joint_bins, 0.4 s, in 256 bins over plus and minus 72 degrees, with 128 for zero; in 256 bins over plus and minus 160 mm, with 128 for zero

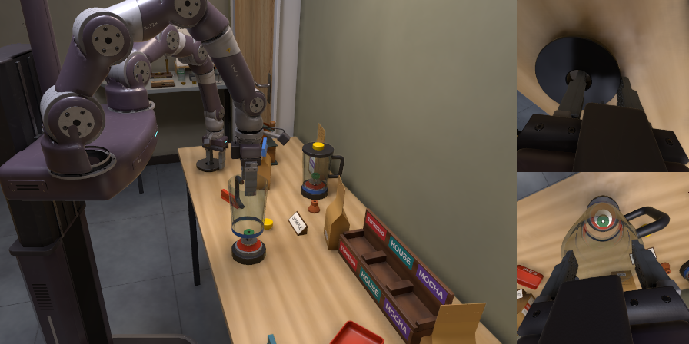R joints -28 29 28 95 0 28 -158, 401 -2 237, -1 0 -100, -11 99 0, 78. L joints 61 66 32 64 0 17 4, 264 549 22, 0 0 -100, 90 -43 0, 45. Torso joints 865. Base. Camera 405 -928 746, 2 89 -46, 100 -2 1

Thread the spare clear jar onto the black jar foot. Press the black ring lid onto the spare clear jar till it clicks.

128 130 129 127 128 126 128 254 128 128 128 128 128 128 128 96 128 128 128 128
